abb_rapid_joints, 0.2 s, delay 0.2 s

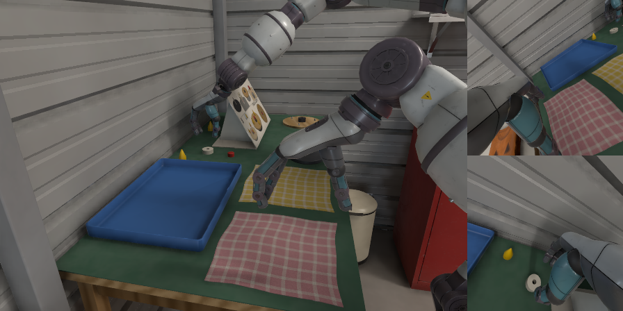R joints -56 138 30 74 70 -33 85, 860 -507 910, 0 0 -100, 86 -52 0, 62, tips 22 17 153, 30 99 155, 6 99 155. L joints 49 43 -35 128 35 -90 39, 609 158 997, 0 1 -100, -98 21 0, 119, tips 22 14 152, 30 -130 154, 6 -130 154. Torso joints 517. Base. Camera 715 654 1290, 3 -92 -38, -100 -2 -3
T_ROB_R: MoveAbsJ [-55.6,138.1,30.0,74.4,70.2,-32.6,85.4], vmax, fine, tool0;
T_ROB_R: g_MoveTo 61.7;
T_ROB_R: Set_thumb [21.7,17.0,153.0];
T_ROB_R: Set_index [29.5,98.9,154.7];
T_ROB_R: Set_middle [5.9,99.4,154.5];
T_ROB_L: MoveAbsJ [49.1,42.8,-34.7,127.9,35.0,-89.9,38.9], vmax, fine, tool0;
T_ROB_L: g_MoveTo 119.0;
T_ROB_L: Set_thumb [21.6,13.5,151.9];
T_ROB_L: Set_index [29.9,-129.7,153.6];
T_ROB_L: Set_middle [5.8,-130.2,154.5];
Set_torso [516.8];
Set_base [0.0,0.0,0.0];

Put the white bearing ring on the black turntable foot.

T_ROB_R: MoveAbsJ [-58.0,138.7,30.2,72.9,68.4,-31.3,87.3], vmax, fine, tool0;
T_ROB_R: Set_thumb [21.6,17.2,153.4];
T_ROB_R: Set_index [29.6,99.4,154.7];
T_ROB_R: Set_middle [5.9,99.5,154.5];
T_ROB_L: MoveAbsJ [49.2,42.7,-34.8,127.8,35.0,-90.0,38.9], vmax, fine, tool0;
Set_base [0.0,-0.1,0.0];
